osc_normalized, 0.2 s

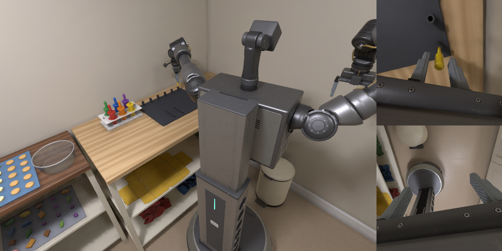R 427 -310 271, 0 0 -100, 0 -100 0, 110. L 458 768 105, 0 -1 -100, 63 78 -1, 35. Base. Camera -635 -289 754, 60 54 -59, 63 -77 -7

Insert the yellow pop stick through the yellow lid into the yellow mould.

[0.000, 0.000, 0.000, 0.000, 0.000, 0.000, -1.00, 0.000, 0.000, 0.000, 0.000, 0.000, 0.000, 0.75, 0.000, 0.000, 0.000]
